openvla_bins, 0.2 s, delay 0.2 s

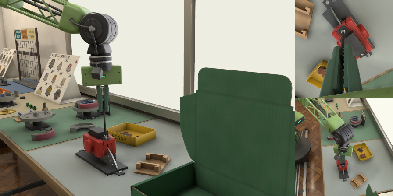R -128 45 895, 3 98 19, -97 7 -24, 4. Base. Camera 395, -2 -98 -21

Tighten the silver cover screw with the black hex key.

127 128 128 127 102 122 0 128 128 128
